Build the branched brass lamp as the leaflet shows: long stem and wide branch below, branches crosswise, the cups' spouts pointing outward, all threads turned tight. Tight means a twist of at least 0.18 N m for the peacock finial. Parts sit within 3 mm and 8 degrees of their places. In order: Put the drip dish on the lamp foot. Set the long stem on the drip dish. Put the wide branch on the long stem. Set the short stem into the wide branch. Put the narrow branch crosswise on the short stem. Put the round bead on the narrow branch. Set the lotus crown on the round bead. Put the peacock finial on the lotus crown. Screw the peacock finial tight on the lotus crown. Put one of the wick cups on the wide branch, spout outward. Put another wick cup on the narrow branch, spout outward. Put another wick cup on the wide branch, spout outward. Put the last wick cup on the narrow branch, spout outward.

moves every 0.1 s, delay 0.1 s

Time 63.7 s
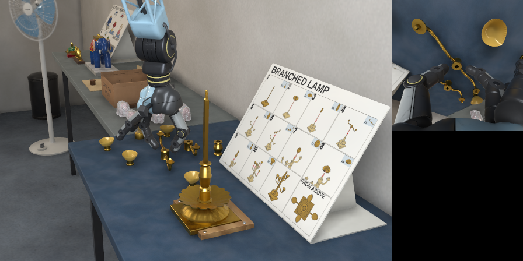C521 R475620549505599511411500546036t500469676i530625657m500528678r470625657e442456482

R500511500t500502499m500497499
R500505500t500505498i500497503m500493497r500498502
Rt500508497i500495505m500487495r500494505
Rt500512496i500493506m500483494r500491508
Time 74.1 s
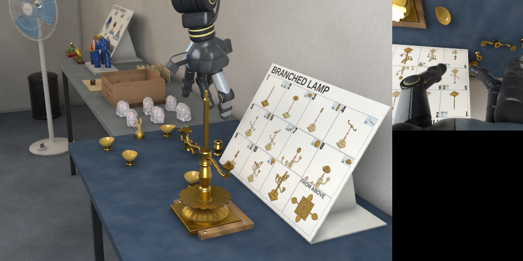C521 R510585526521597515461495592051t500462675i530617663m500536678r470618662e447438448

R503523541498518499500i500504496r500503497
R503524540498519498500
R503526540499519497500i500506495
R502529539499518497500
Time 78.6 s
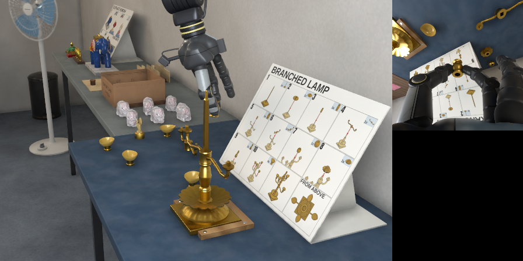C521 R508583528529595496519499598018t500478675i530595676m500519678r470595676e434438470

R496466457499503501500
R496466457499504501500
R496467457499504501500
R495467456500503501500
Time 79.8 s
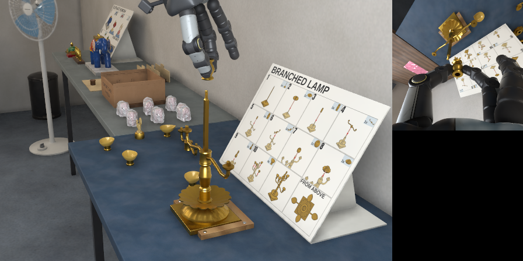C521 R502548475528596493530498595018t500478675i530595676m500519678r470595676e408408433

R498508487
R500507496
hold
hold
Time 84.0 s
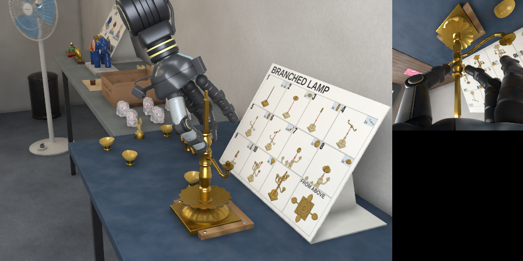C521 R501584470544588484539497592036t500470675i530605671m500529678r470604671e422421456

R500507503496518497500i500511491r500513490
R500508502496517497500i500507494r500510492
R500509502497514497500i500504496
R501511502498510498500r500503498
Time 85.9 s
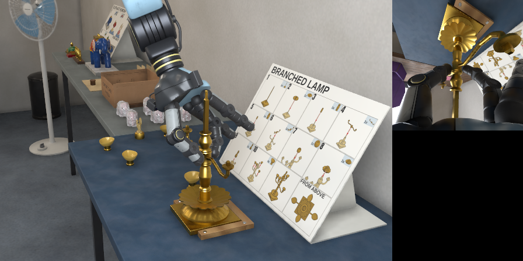C521 R501592471540584463568500573025t500475676i530625657m500522678r470624657e428431468

Rt500512496i500492506m500482494r500492507
Rt500511496i500492507r500491507
Rt500512496i500492506m500484494r500492506
Rt500513496i500492506r500492506
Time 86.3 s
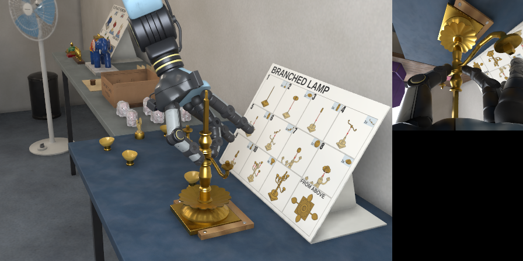C521 R501592471540584463568500573020t500476675i530617663m500519677r470617663e428431469

Ri500492505r500492505
Rt500512496i500492505r500492505
Ri500492505
Ri500492505r500494503
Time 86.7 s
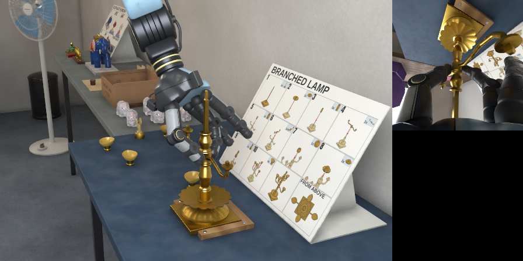C521 R501592471540584463568500573020t500476675i530608670m500519677r470607671e428431468

R500500500500498500500
R500500500500496500500i500497501r500494503
R500500500500496500500r500494503
Ri500499500
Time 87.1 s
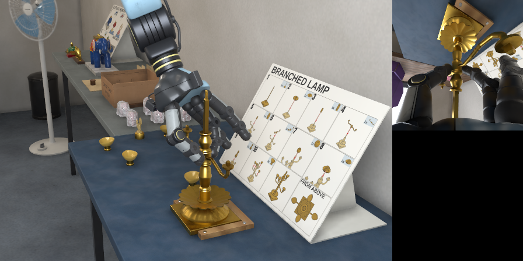C521 R501592471541584464566500575020t500476675i530600675m500519677r470601674e427431469

Ri500496501r500496502
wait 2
Rt500506498i500501500m500492497
R500501500t500499500i500502499m500499500r500501500
Rm500501500
hold
Rt500499500i500501500m500501500
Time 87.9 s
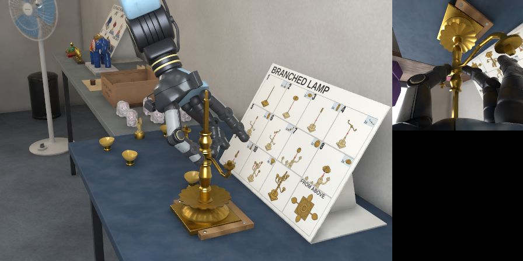C521 R501592471542584465565500576023t500474676i530597675m500521677r470597676e427431469

R500499501m500501500
R496494504t500495500i500502499m500505500r500502499
R491488509500499501500t500490500i500514492m500510500r500513492
R486480517499496502500t500487500i500516490m500512501r500515491
R484474524499493504500t500492500i500516490m500510501r500516490
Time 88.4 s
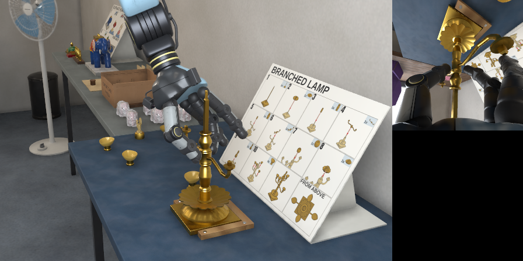C521 R500590473541584465564500577033t500470676i530602673m500526677r470600674e425429468

R486470533499488508500i500513491r500516489
R490469539499482511500i500510493r500512490
R496477545499475513500i500507494r500508493
R502487549499471514500
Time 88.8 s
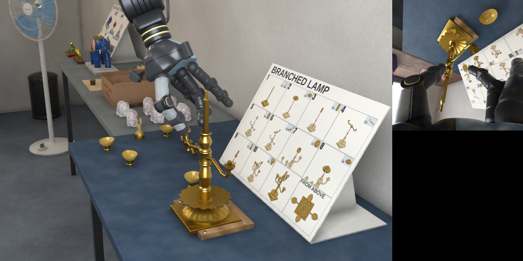C521 R494578486539587471550507586050t500462676i530621660m500535678r470620661e420422461

R506500550499468514500
R508510551499466514500r500501499e534518489
R506516551500465512500r500501499e538523491
R504519551502465511500
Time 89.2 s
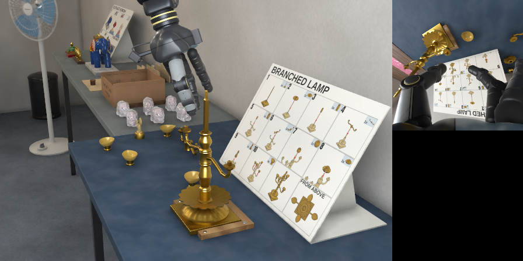C521 R495577506531594484506515599050t500462676i530624657m500535678r470624658e428425456

R501522550503465509500
R499523550504465508500
R497525549505465506500
R497525548506465505500
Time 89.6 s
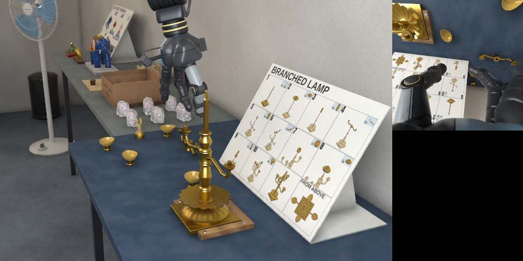C521 R495585527522598499456511589050t500462676i530624657m500535678r470624657e443436454

R497527547506465503500
R497528548507466502500
R496530547508467501500
R496532544508469500500
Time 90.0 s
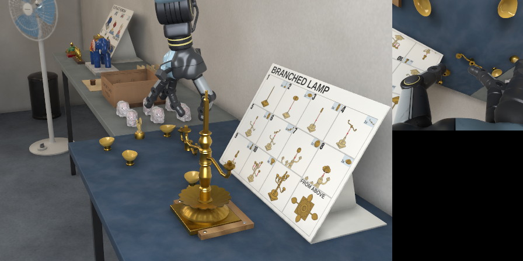C521 R493596547513598514419503558050t500462676i530624657m500535678r470624657e457452454

R496534538507474499500
R497535531507479498500e521544504
R498531520505487498500e515534504
R499524508503494499500e509522503
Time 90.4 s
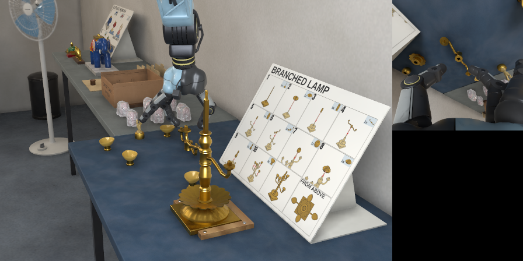C521 R491609564506596526403500524050t500462676i530624657m500535678r470624657e467471456

R499513503e503509503
R499506500501499500500e501503501
hold
hold
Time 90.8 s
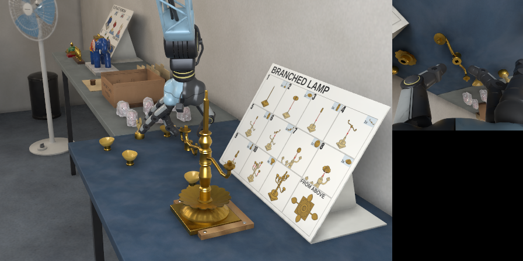C521 R491615566505596528402500518050t500462676i530624657m500535678r470624657e470477457

hold
hold
hold
R501505500t500503500m500497500
R501511500t500507500m500493500
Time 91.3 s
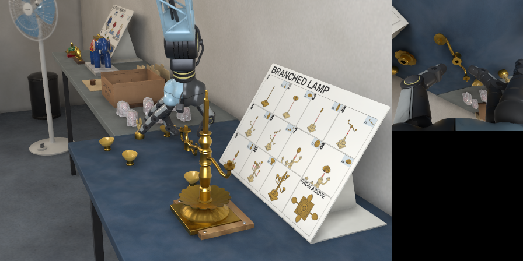C521 R491616566505596529402500518050t500462676i530624657m500535678r470624657e470477457

R501517500t500510500m500490500
R500518499t500511500m500489500
R500515499t500512500m500489500
R500510500t500501500m500498500
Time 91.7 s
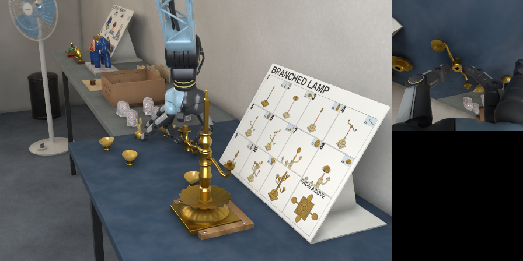C521 R491622566505596529402500518029t500472676i530624657m500524678r470624657e471481459

R500506500t500505499i500498502m500492498r500497503
Rt500508497i500493506m500486495r500494505
Rt500512496i500493506m500482493r500493506
Ri500492506r500492506
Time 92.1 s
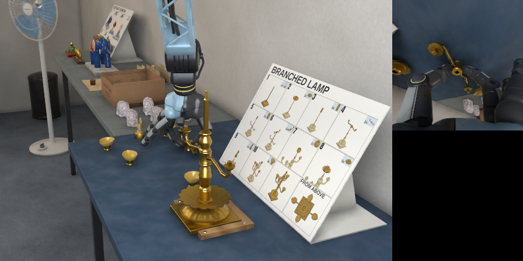C521 R491625566505596529402500518021t500476675i530620661m500519677r470621660e471482460

Rt500513496i500492506m500483494r500492506
Ri500492506r500492506
Rt500512496i500492505r500492505
Ri500492505m500482493r500492505
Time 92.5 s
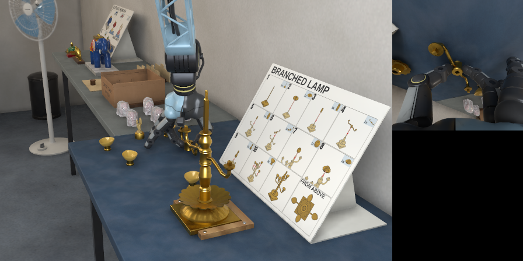C521 R491625566505596529402500518020t500477675i530611668m500519678r470611667e471482460

Ri500492505r500492505
Ri500492505r500492505
R500499500i500493504r500492504
R500492500
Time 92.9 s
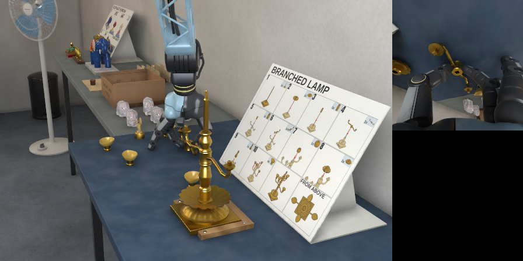C521 R491624566505596529402500518020t500477675i530601674m500519677r470601673e471482460

R500484498500501500500
R500472493500503500500r500497501
R501464486499506501500
R502459478498510501500e490463481
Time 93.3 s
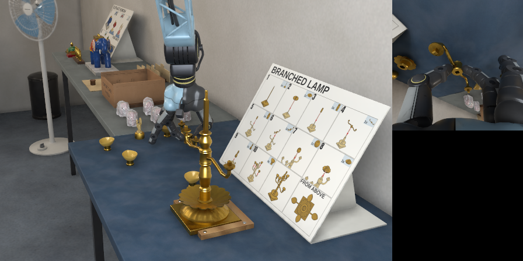C521 R491617564506596529402500521020t500477675i530598675m500519678r470596676e470478458

R503458470498514501500
R503459465498516502500
R504460462498517502500
R504463460497518502500
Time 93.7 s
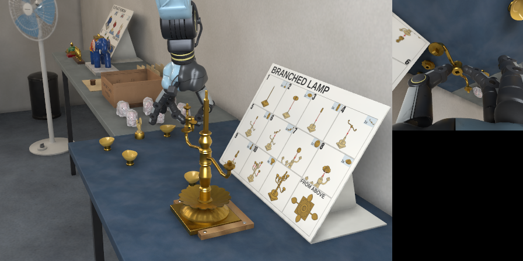C521 R493600551510596525408499540020t500477675i530598675m500519678r470595676e464461450

R504464460497519502500
R503465459498519502500
R505465458498519501500
R505466458498518501500
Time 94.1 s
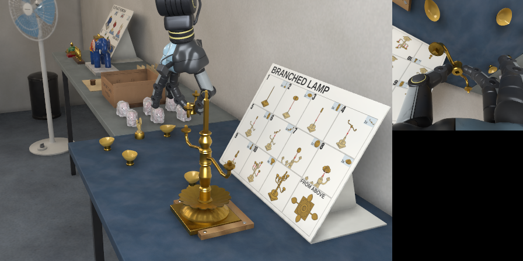C521 R494586535514597520422498563020t500477675i530598675m500519678r470595676e455444441

R504467459498519500500e475469478
R504469459499519500500e473470479
R504469458499519500500
R504469459499519500500
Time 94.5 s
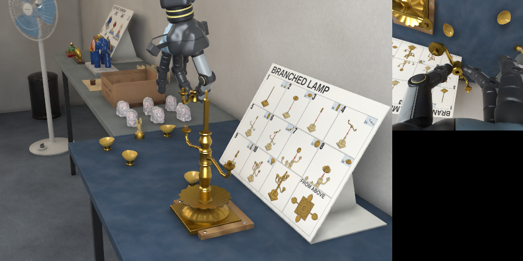C521 R496572518518597515441499581020t500477675i530598675m500519678r470595676e444430432

R504470459499519500500
R504471458499519499500
R505471458499519499500
R504472458500519499500
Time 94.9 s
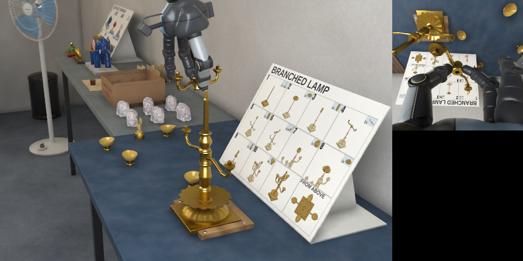C521 R498560500523597508465500594020t500477675i530598675m500519678r470595676e430419426

R505474458500518498500
R504478457500518498500
R504482458501518498500
R504490461501516498500
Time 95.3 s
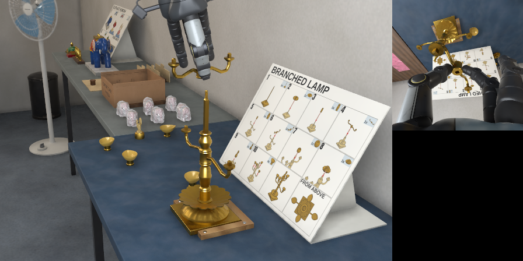C521 R499550483527596503491499600020t500477675i530598675m500519678r470595676e417410421

R504496468500513498500
R503504479500509499500
R502509488500505499500
R500508494
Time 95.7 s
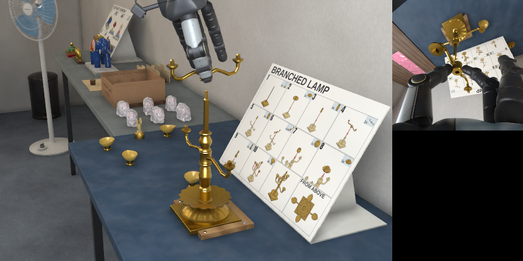C521 R501550471529596500508498600020t500477675i530598675m500519678r470595676e411407419

hold
hold
hold
hold
hold
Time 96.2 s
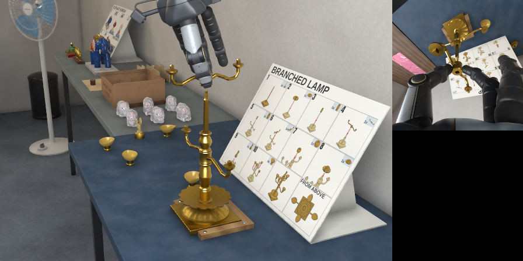C521 R501551470530596499508498600020t500477675i530598675m500519678r470595676e411408419

hold
R501504500
R501509499500501501500
R500512499
R500512500
R499512500e509504500
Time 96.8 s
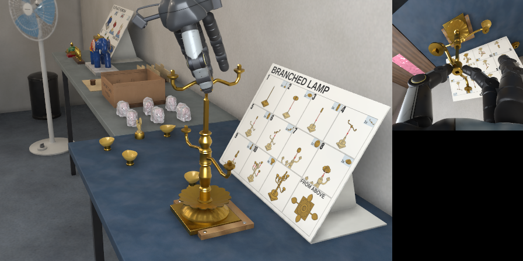C521 R501554470529596499509498600020t500477675i530598675m500519678r470595676e414409420

R500513500
R500516499
R500520500
R500528500
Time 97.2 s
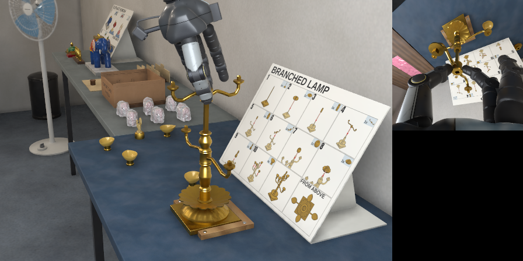C521 R501560470529596499509498600020t500477675i530598675m500519678r470595676e418411421

R500533500
R499530500
R499521500
R499510500
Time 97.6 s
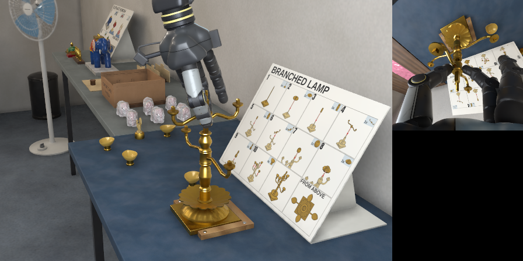C521 R501573470528596499509498600020t500477675i530598675m500519678r470595676e425415426

hold
R500499500
hold
hold
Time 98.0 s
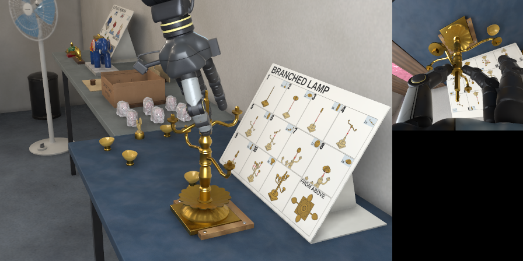C521 R501575470529596499509498600020t500477675i530598675m500519678r470595676e427416427

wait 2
R500500500t500506498m500491497
R500501500t500499500m500499500
Rm500501500
hold
Rt500499500m500501500
R499499500
R495494501t500495500i500502499m500505500r500502499
R490486502t500490500i500514492m500510500r500515492
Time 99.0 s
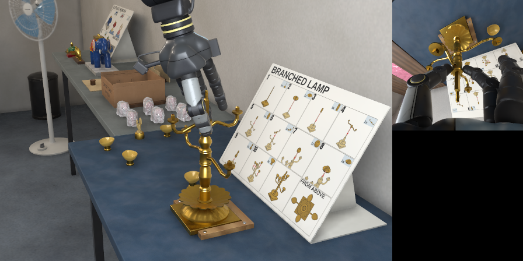C521 R501575470529596499509498600024t500474676i530598675m500522678r470595676e427416427

R485475505500499499500t500488500i500516490m500512500r500520489
R482468510499498499500t500488500i500514490m500512500r500519488
R482467519499497500500t500493500i500512491r500514490
R486470528498496500500i500511491r500510492
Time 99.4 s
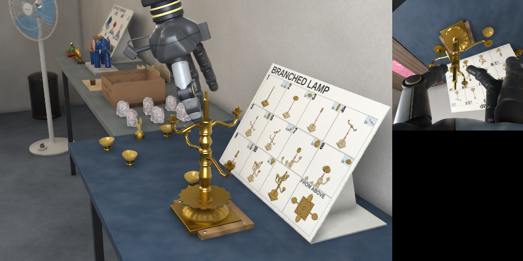C521 R496566472530595499508498600047t500463676i530613666m500534678r470613666e418411426

R492481536498496500500r500507494
R497492543499496500500i500504496
R503506548499496500500r500502498e520512520
R507513551499496499500e527517525
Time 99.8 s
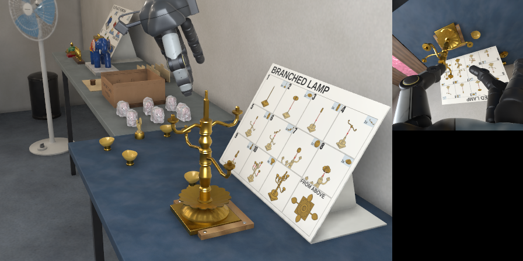C521 R491558486530595499502500600055t500460676i530623658m500538678r470623658e414410429

R509519552500496499500i500501499
R510521551500496499500
R512522549500496499500
R515523548500496498500
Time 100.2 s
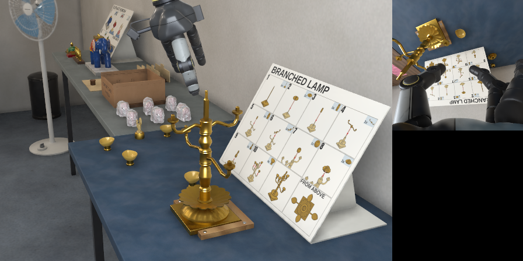C521 R495565507531595499497502600055t500460676i530624657m500538678r470624657e426418440

R516523548500496498500
R517522548501496498500
R518521547501496498500
R520521546500496498500
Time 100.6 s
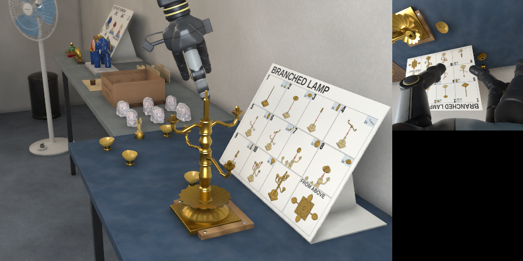C521 R501574527532595500492502600055t500460676i530624657m500538678r470624657e436430454

R521522546500496498500
R521523546500496498500e520538528
R521523546501496498500
R522524545501496498500
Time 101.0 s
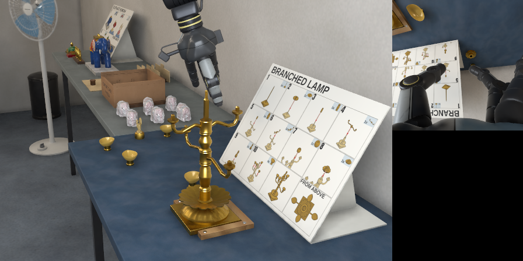C521 R509583546533594501487504599055t500460676i530625657m500538678r470624657e444444466

R523525544500496498500
R524526543500496498500
R525527542500496498500
R527527539501496498500
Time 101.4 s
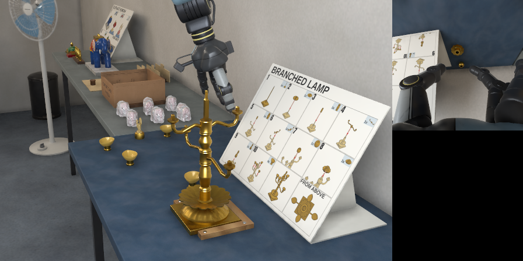C521 R519593565534594502482505598055t500460676i530625657m500538678r470624657e451463478

R529527534501496498500
R533525526502496498500
R535520512503497498500
R536516498504498497500
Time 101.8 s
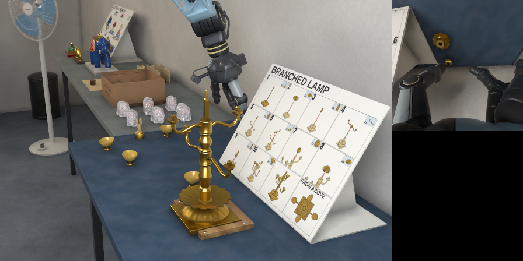C521 R530605579535594504477505597055t500460676i530625657m500538678r470624657e455485488

R535514485504499497500
R531515479504499498500e516510482
R521517482e514510484
R511516489502499499500
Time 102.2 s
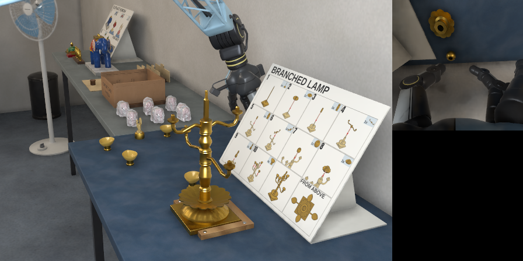C521 R544611575537593508475501597055t500460676i530625657m500538678r470624657e461493485

R503510496
R501504498
R501499499
hold
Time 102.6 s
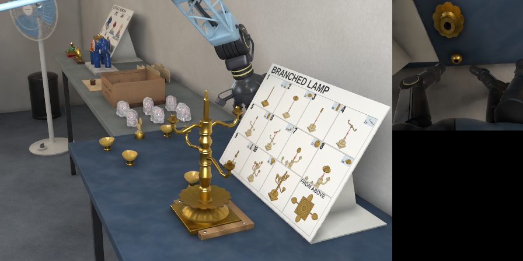C521 R546616573538592510475500597055t500460676i530625657m500538678r470624657e463496482

hold
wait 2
R500505500t500503500m500497500
R500511500t500507500m500493500
R500517499t500510500m500490500
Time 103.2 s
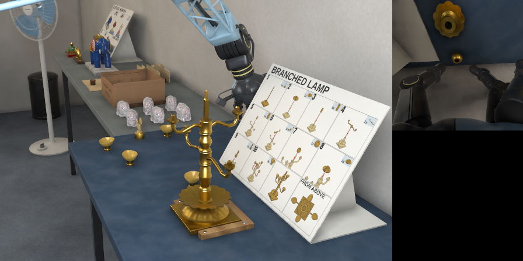C521 R547616572538592510475500597054t500460676i530625657m500538678r470624657e463496483

R500517500t500511500m500489500
R500515500t500512500m500489500
R500511500t500501500i500500501m500498500
R500505500t500504499i500498502m500493498r500497503
